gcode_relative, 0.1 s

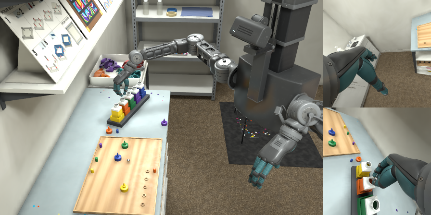R 393 -694 159, 1 0 -100, 100 -6 1, 8, tips 14 33 125, 24 56 125, 7 57 125, -11 43 56. L 451 339 378, 1 0 -100, -100 0 -1, 96, tips 15 12 123, 21 -106 124, 4 -106 125, -13 -107 122. Base. Camera 1149 761 1103, -49 -69 -54, -81 58 0

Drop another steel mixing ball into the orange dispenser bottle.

T1 G91 G1 X0.6 Y0.3 Z-4.5 A0.0 B0.0 C0.0 S0.0
